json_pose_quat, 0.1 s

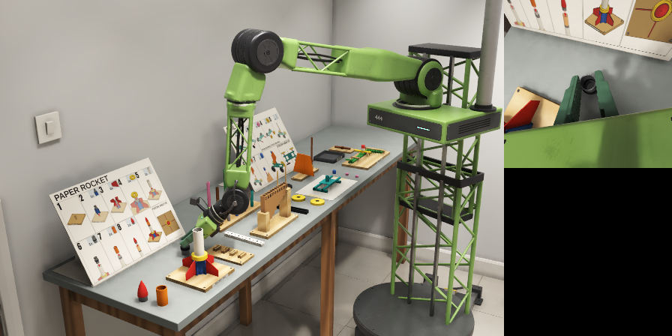R 970 -165 39, 61 -45 -65, -59 -81 0, 24. Base. Camera 1743 1394 874, -53 -78 -32, -82 57 -3
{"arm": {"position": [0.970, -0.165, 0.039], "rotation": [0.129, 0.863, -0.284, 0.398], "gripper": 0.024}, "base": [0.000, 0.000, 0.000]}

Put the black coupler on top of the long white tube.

{"arm": {"position": [0.971, -0.161, 0.058], "rotation": [0.127, 0.864, -0.281, 0.398], "gripper": 0.020}}
